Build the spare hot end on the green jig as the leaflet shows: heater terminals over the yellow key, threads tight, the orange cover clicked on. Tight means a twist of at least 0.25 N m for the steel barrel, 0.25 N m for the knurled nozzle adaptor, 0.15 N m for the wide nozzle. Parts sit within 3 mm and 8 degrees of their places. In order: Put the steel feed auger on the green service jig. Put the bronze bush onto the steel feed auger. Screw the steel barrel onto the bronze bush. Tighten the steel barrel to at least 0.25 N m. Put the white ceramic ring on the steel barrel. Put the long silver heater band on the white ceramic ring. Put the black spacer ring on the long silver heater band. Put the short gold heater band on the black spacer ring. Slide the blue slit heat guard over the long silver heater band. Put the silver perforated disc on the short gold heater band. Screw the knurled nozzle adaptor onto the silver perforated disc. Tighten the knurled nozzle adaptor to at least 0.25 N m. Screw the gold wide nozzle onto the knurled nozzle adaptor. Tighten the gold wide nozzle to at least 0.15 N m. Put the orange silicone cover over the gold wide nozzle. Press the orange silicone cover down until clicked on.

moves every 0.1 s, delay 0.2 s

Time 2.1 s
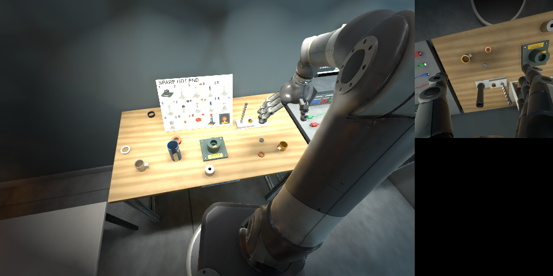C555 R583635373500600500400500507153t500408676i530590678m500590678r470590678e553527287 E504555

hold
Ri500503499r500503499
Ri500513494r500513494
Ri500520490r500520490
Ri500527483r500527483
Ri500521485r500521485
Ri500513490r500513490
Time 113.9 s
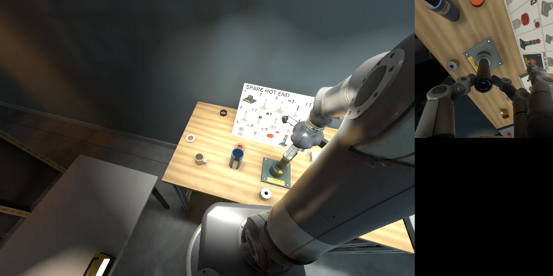C555 R590652337500600499581500558028t500472675i530599674m500524678r470594677e547523271 E504555

R500499500500547500500
R500499500500547501500
R500499500500547500500
R500499500500547499500
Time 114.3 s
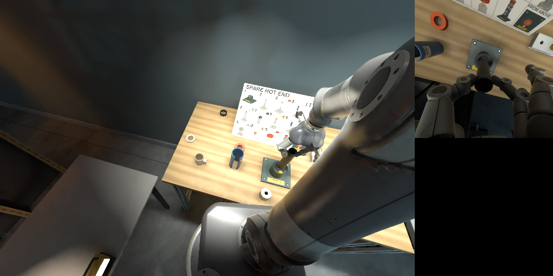C555 R590652337501600500599499488028t500473675i530596676m500524678r470594677e547523271 E504555

R499499500500547500500
R500499500501547500500
R500499500501547500500
R500499500500548500500
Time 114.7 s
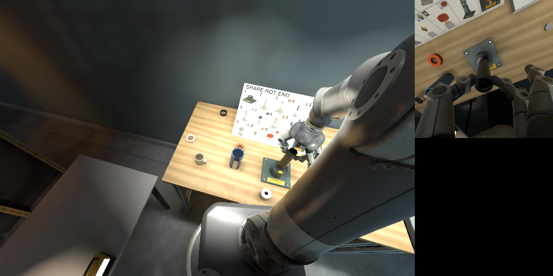C555 R589652336500600499565499424028t500473675i530595676m500524678r470594677e547523271 E504555

R500499501500548500500
R500499501500547499500e496500502
R500499500500547500500
R500499500500545500500
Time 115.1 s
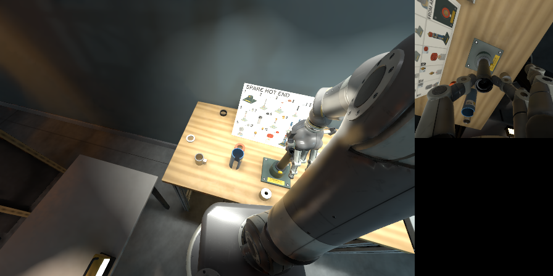C555 R589652336500600500497500400028t500473675i530595676m500524678r470594677e547523271 E504555

R500499500500530500500
R500499500500515500500
R500499500500510500500e495500502
R500500500500509500500e486501508
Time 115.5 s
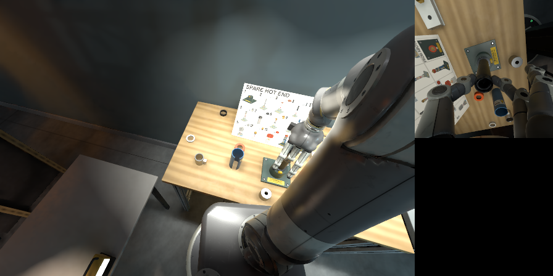C555 R589653337500600499440500420028t500473675i530595676m500524678r470594677e545523272 E504555

R500500500500509500500e480502511
R500499500500509499500e482502510
R500499500500509499500e484502509
R500499500500509500500e483503510
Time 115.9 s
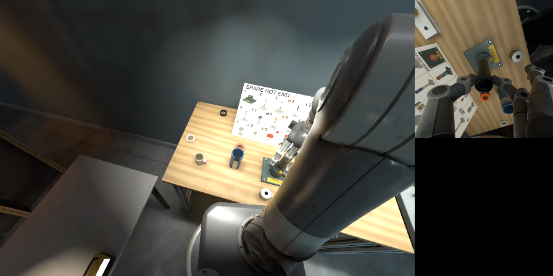C555 R589652337500600499428500431028t500473675i530595676m500524678r470594677e540524276 E504555

R500499500500509500500e483505511
R500499500500510500500e483505512
R500499500500510500500e483505512
R500499500500507500500e487504508
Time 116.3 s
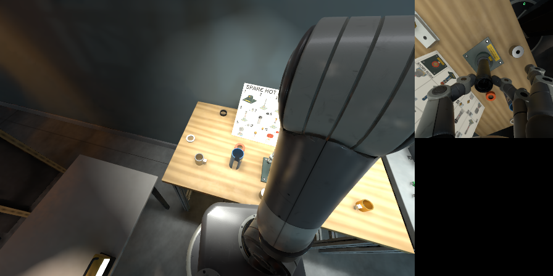C555 R589652337500600499419500442028t500473675i530595676m500524678r470594677e532525280 E504555

hold
hold
hold
hold
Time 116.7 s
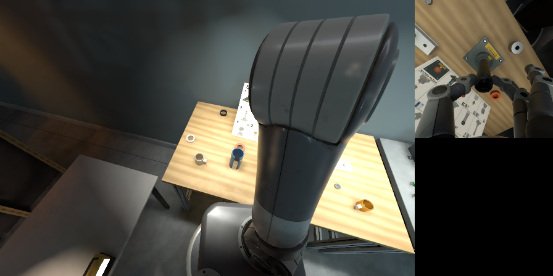C555 R589652337500600499413500450028t500473675i530595676m500524678r470594677e527527284 E504555

hold
R500498500
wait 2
R500498500501499500500t500516495m500475491e497500500
R500498500501497500500t500505499m500493498e495501502
R500498500500496500500t500499500m500501500e494501502
R500499500500493500500t500498500m500502500e498500500
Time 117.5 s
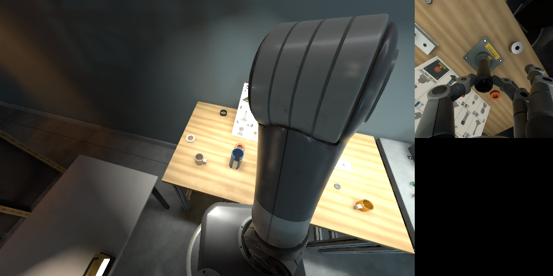C555 R589652337500600500414500449029t500473675i530595676m500524678r470594677e527527284 E504555

R500499500500475500500t500497499m500503499
R500500499500456500500t500496499m500503499
R501500499501449500500m500503500
R500500500500447500500t500498500i500505497m500503500r500506497
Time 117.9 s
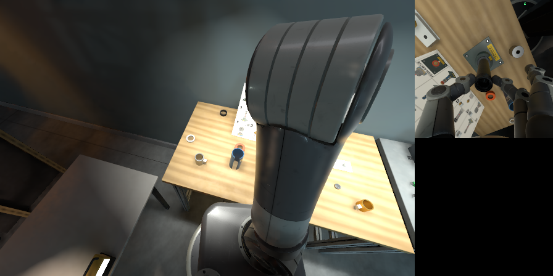C555 R589652337500600500426500433034t500470676i530595676m500527678r470594677e529526283 E504555

R499500501500448499500i500517491r500517491
R500500501500450500500t500499501i500522487r500517491
R500500500500451500500i500519487r500516490
R500500500500451500500i500512490r500513490
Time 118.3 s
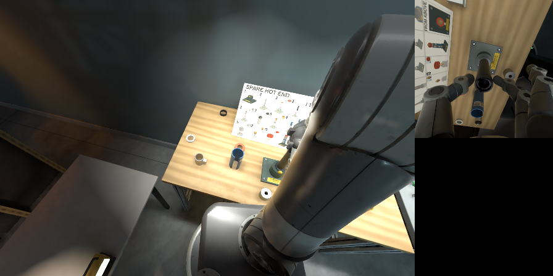C555 R589652337500600500488500401040t500467675i530598675m500530678r470598675e541523274 E504555

R500500500500452500500i500505496r500511491
R500500500500453500500i500505496r500508493
R500500500500453500500i500505496
R500499500500452500500i500504496
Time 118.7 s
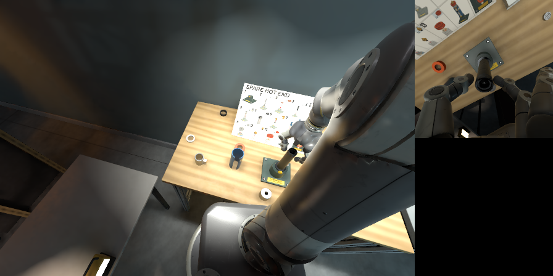C555 R589652337500600500568500427042t500466676i530619662m500531678r470620661e544523272 E504555

R500499500500452500500r500501499
R500500500500452500500i500503497
R500500500500452500500i500505496
R500500500500455500500
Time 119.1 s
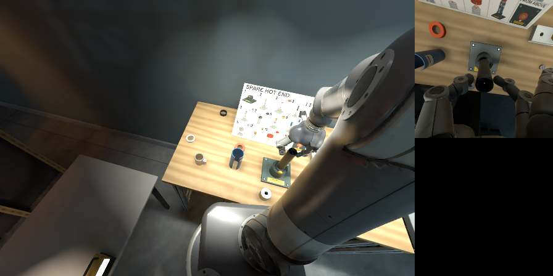C555 R589652337500600500600500493042t500466676i530621660m500531678r470624657e545523271 E504555

R500500499500457500500i500502498
R500500500500456499500
R500500500500454499500
R500500500500453500500
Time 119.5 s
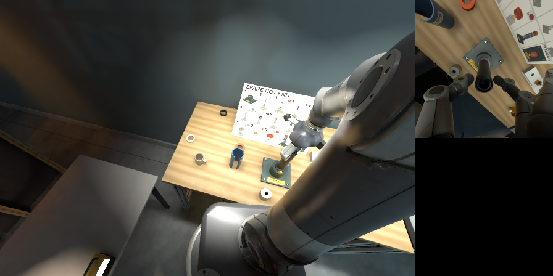C555 R589652337500600500580500560042t500466676i530625657m500531678r470624657e546523271 E504555

R500500500499452500500
R501500500499452500500
R501500500500453500500
R500500500500454500500
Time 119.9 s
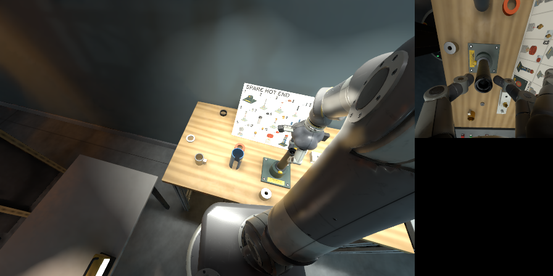C555 R589652337500600500518500598042t500466676i530624657m500531678r470624657e546523270 E504555

R500500499500454500500
R500500500500454499500
R500500500500455499500
R500500500500455500500
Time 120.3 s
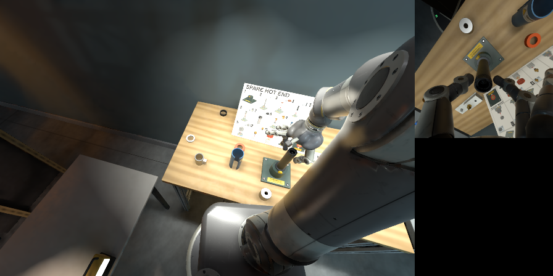C555 R589652337500600500448500585042t500466676i530624657m500531678r470624657e547523270 E504555

R500500500500454500500
R500500500500454500500
R500500500499455500500
R500500500500454499500
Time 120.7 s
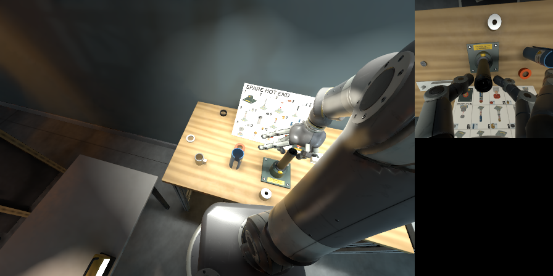C555 R589652337500600501404500530042t500466676i530624657m500531678r470624657e547523270 E504555

R500500501500454499500
R501500500500469500500
R500500500500488500500
hold
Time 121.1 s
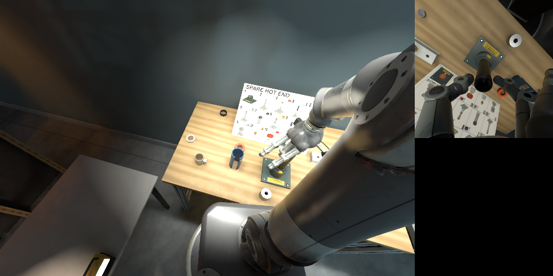C555 R589652337501600501405501467042t500466676i530624657m500531678r470624657e547523270 E504555

hold
hold
hold
hold
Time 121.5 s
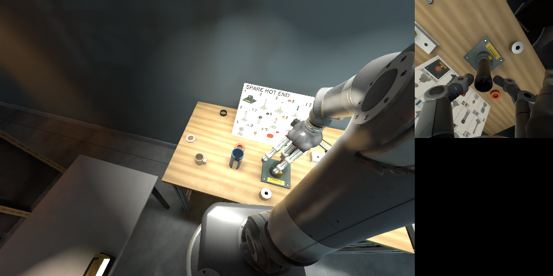C555 R589652337501600501414501450042t500466676i530624657m500531678r470624657e547523270 E504555

R500501500
hold
hold
hold
R500500500500502501500t500505500m500496500
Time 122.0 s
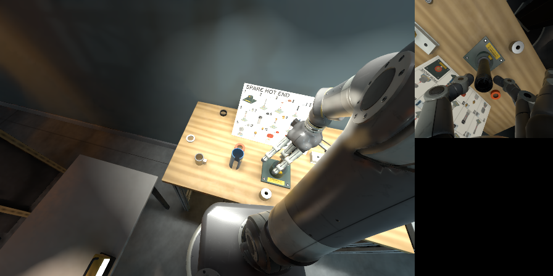C555 R589652337501600501413501450042t500466676i530624657m500531678r470624657e547523270 E504555

R500500500500503501500
R501500500499503500500t500505500m500496500
R500500500499503500500t500505500m500496500
R500500500500503500500t500501500m500496500
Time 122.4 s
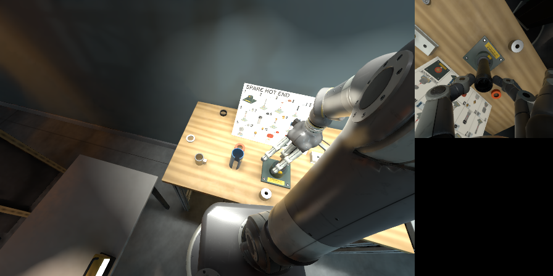C555 R589652337500600500412500453035t500470676i530624657m500528678r470624657e547523270 E504555

R500500500500506500500t500504499m500496499
R500500500500521500500t500512496i500495504m500483494r500496504
R500500500500537500500t500521492i500493506m500471488r500493506
R500500500500544500500t500523491i500492506m500467486r500493506
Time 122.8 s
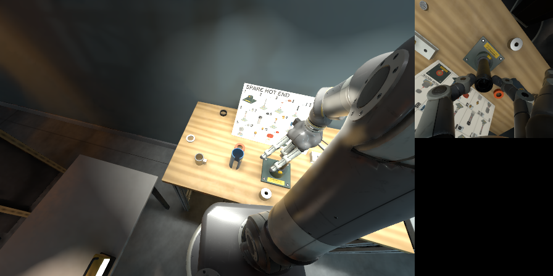C555 R589652337500600500407500463032t500471676i530624657m500526678r470624657e547523271 E504555

R500499500500546500500t500523491i500492506r500492506
R500499500500546500500i500492506r500492506e496500503
R500499500500546500500i500492505r500492506
R500499500500550500500i500492505r500492505
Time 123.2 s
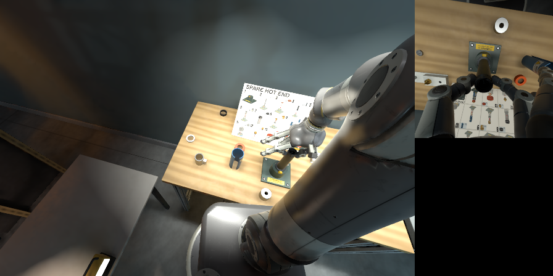C555 R589653337500600500404500529029t500473675i530614665m500525677r470615664e547523271 E504555

R500499500500548500500i500492505r500492505
R500499500500546500500i500492505r500492505
R500499500500546500500i500492505r500492504
R500499500500547500500
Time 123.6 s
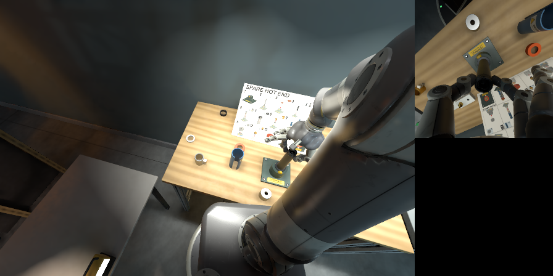C555 R590653337500600500448500586029t500473675i530605672m500525677r470606671e546523272 E504555

R500499500500547500500
R500499500499546500500i500499500r500495502
R500499500499546500500
R500499500500548500500
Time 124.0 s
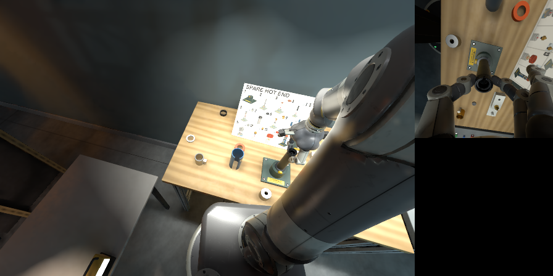C555 R590653337500600500518500598029t500473675i530598675m500525677r470598675e545523272 E504555

R500499500500549500500i500498501
R500499500500548500500
R499499500500548500500
R499499500500548500500e496501502
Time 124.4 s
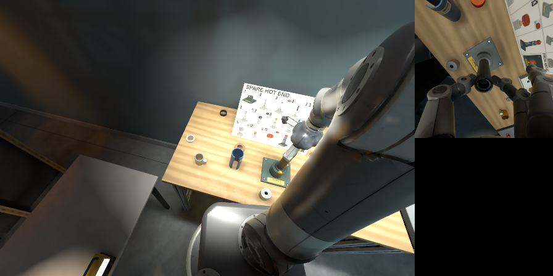C555 R590653337500600500581500559029t500473675i530597676m500525677r470595676e545523273 E504555

R500499500500549500500
R499499500500549500500
R500499500500549501500
R500499500500549501500
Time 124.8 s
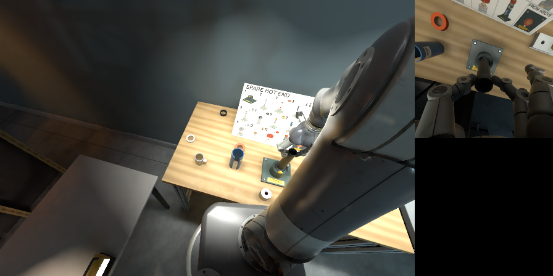C555 R590653336500600500600500497029t500473675i530596676m500525677r470595676e544523273 E504555

R499499500499550500500e489501506
R500499500499551500500
R499499500500553500500
R499499500500554500500e473506518
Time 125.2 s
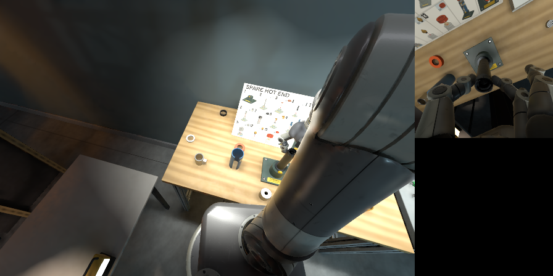C555 R589653337500600499562500421029t500473675i530596676m500525677r470595676e540524276 E504555

R500499500500553500500
R500499500500553499500
R500499500500553500500e462518530
R500499500500553500500
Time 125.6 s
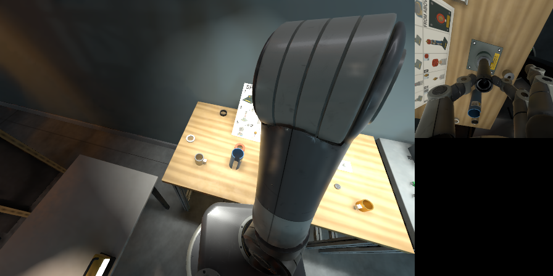C555 R589653336500600500483500401029t500473675i530596676m500525677r470595676e529527284 E504555

R500499500499553500500e465525532
R500499500500538500500
R500499500500516500500
hold
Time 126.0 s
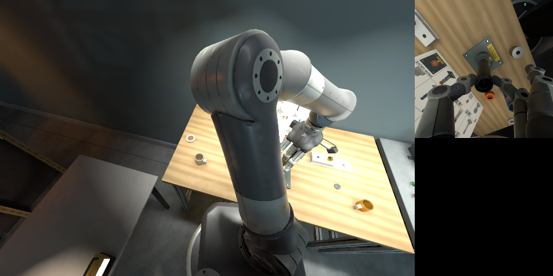C555 R590653337500600500417500444029t500473675i530596676m500525677r470595676e512537298 E504555

hold
hold
Rt500521492i500499500m500469487
R500499500500498500500t500510497m500484495
R500499500500497500500t500499500i500501500m500500501
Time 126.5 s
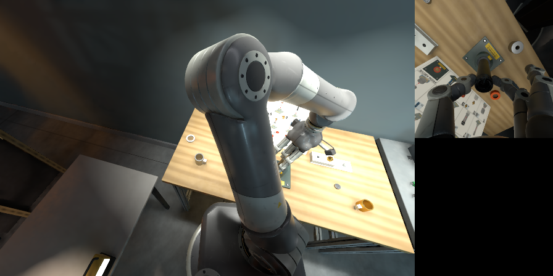C555 R589653337500600500413499450029t500473675i530596676m500525677r470595676e509539301 E504555

R500499500501497500500t500498500i500501500m500501500
R500499500501493500500t500497500m500502500
R500500499500475499500t500497500m500503499
R500500499500456499500e528478472
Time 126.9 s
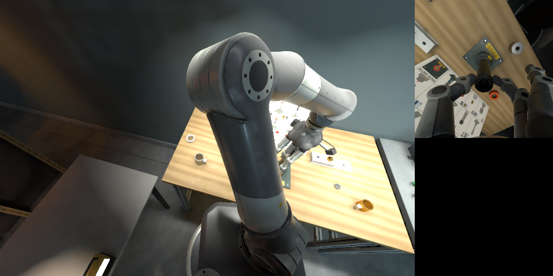C555 R589653337499600500415499448032t500471676i530596676m500526678r470595676e510538300 E504555

R500500499500448500500t500498500i500505497m500502500r500506497
R501500500500447500500t500498500i500515491m500502500r500516491
R500500501500448500500i500517490r500517491e538484469
R500500500500448500500i500518488r500516490
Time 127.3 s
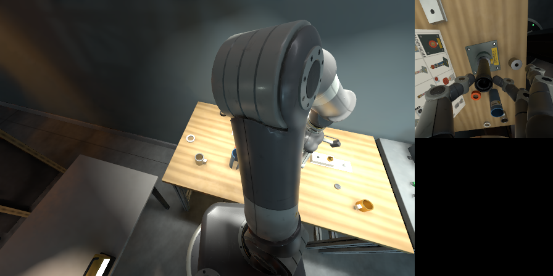C555 R589653337500600500458500409038t500468676i530597676m500529677r470596676e521530290 E504555

R501499499500448500500t500499500i500514490r500513491
R500499500500448500500i500510492r500511491
R499500501501448500500i500506495r500508494
R500500500500450500500r500505496
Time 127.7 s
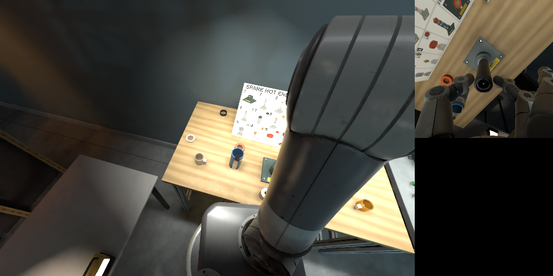C555 R589653337500600500539500408041t500467676i530618662m500531678r470616664e536524278 E504555

R500500499500451500500i500502498
R500500500500452500500
R500500500500453500500
R500500500500453500500
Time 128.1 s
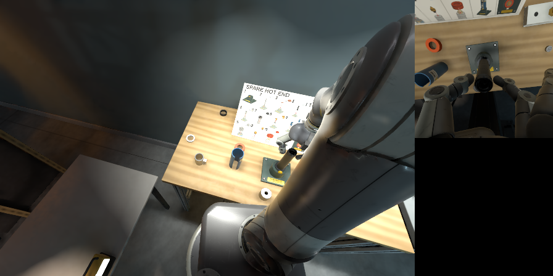C555 R589653337500600500593500464041t500466676i530624658m500531678r470625657e543523273 E504555

R500500500500463500500
R500500500500483500500
hold
hold
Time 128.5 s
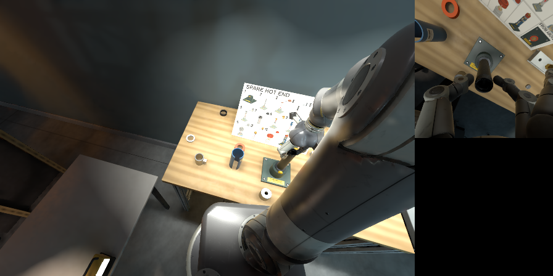C555 R589653337500600500595500531041t500466676i530625657m500531678r470625657e545523272 E504555

R500500500500502500500t500504500m500497500
R500500500500503500500t500505500m500496500
R500500500500504500500
R500500500500504500500t500505500m500496500
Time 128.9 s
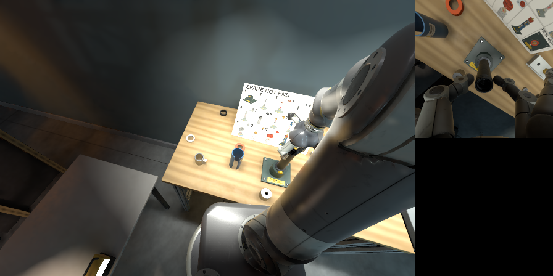C555 R589653337500600500594500533041t500466676i530625657m500531678r470625657e545523272 E504555

R500500500500504500500t500505500m500501500
R500500499500505500500t500504499i500499501m500495499
R500500500500513500500t500511496i500494505m500481494r500496503
R501500500500521500500t500519493i500493506m500469488r500493506
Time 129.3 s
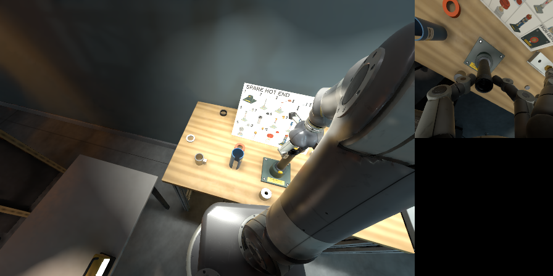C555 R589653337500600500596500527033t500472676i530625657m500528678r470625657e545523272 E504555

R500500500500525500500t500521492i500492506m500467486r500493506e496500503
R500499500500525500500t500523491i500492506m500467485r500492506
R500499500500525500500i500492506m500467486r500492506
R500499500500525500500i500492505r500492506
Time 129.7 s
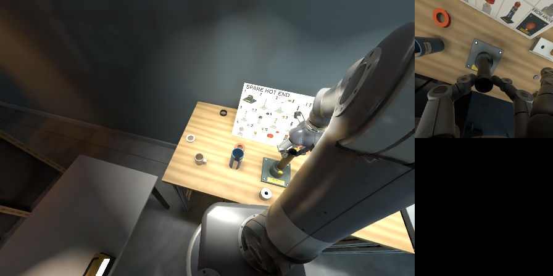C555 R589653337500600500600500499029t500473675i530618662m500525677r470619662e544523273 E504555

R500499500500525500500i500492505r500492505
R500499500500526500500i500492505r500492505
R500499500500526500500i500492505
R500500500500524500500i500492504r500494503
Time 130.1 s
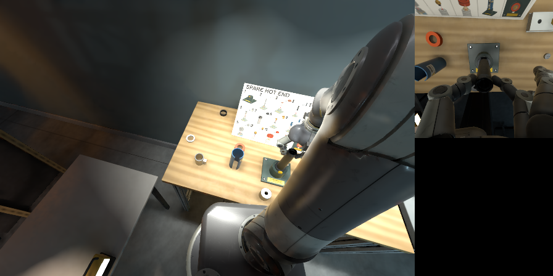C555 R589653337500600500592500461028t500473675i530608669m500525677r470609669e543523274 E504555

R500500500500518500500i500493503
R500500500500496500500i500495502r500496502
Ri500497502r500495502
hold
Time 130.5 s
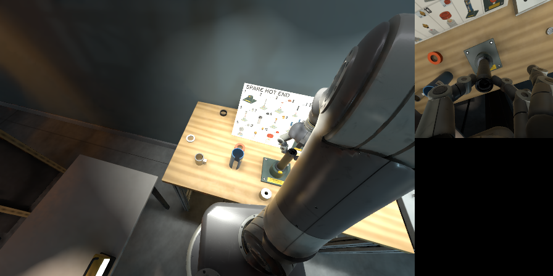C555 R589653337500600500574500433029t500473675i530598675m500525677r470601674e542523274 E504555

hold
Ri500499500r500498501
Rt500517494m500474490
R500500500500499500500t500506498m500491497r500499500
R500500500500498500500t500499500i500501500m500501500r500501499
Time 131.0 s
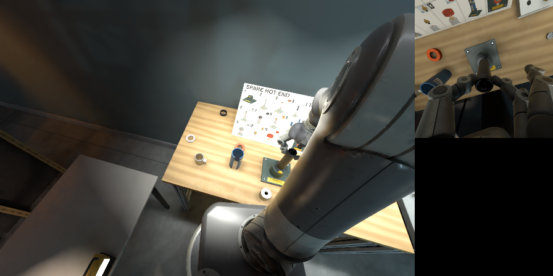C555 R589653337500600500580500439029t500474675i530595676m500525677r470596676e542523274 E504555

R500500500500498500500t500498500m500502500
R500500500500498500500t500497500m500503500
R500500500500498500500t500496500m500503500
Rt500488500i500514492m500511500r500514493
